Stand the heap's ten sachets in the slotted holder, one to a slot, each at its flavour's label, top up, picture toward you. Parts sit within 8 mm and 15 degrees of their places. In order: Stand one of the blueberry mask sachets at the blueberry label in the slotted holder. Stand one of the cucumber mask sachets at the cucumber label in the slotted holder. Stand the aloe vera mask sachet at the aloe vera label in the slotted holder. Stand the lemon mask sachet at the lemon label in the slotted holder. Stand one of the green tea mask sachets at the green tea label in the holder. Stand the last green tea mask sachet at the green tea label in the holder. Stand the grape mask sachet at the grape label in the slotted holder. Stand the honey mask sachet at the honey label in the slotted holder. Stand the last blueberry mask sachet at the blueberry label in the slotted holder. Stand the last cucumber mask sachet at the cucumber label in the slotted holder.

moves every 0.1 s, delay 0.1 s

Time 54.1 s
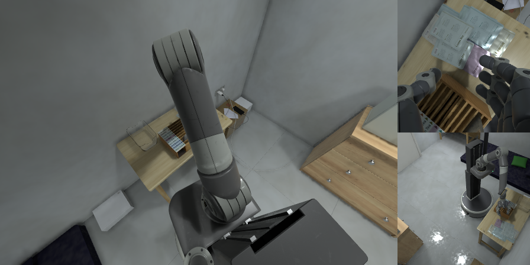C555 R491683429492590544597516484060t500451676i530531678m500534678r470532678e496547334 E472555

R504507516503488503500t500512500i500496500m500494500r500495500
R504509516503488503500t500512500m500496500
R504509516503488502500t500512500r500498500
R504510516504487502500t500502500i500498500r500498500
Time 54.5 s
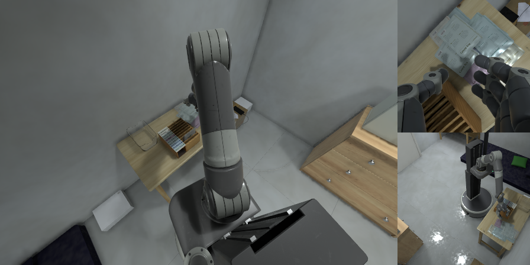C555 R493686437481587545598520503039t500464676i530526678m500527678r470526678e512551343 E472555

R503511516505487502500t500502500i500499500r500499500
R505510518506487502500t500502500
R504511518506487502500
R504512518507486502500t500505500i500501500r500501500
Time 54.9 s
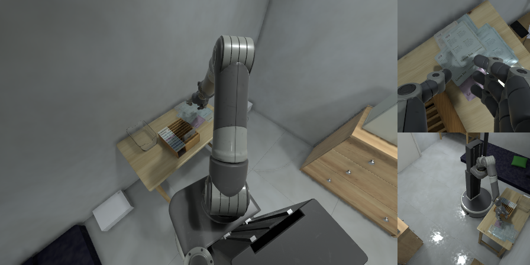C555 R494690445471583547595520524034t500468676i530525678m500525678r470525678e530559350 E472555

R504512519508485502500t500502500i500499500r500500499
R506512521509485503500t500503500i500501500r500501500
R505513521510485503500
R505514521510485502500
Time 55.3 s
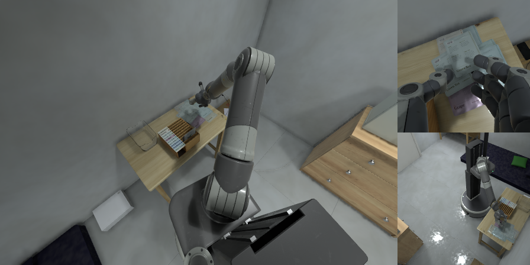C555 R496695454458577548587518547031t500471676i530525678m500525678r470525678e549572356 E472555

R505514521511485501500
R505514521512486501500
R505514520512486501500
R504514520511486501500
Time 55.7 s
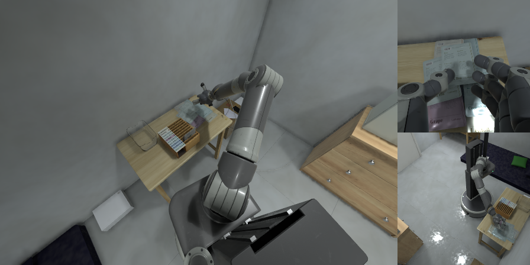C555 R498700463447568550574508567030t500472676i530526678m500525678r470526678e560589359 E472555

R503513517510488500500
R501508509506493500500
R500503502
hold
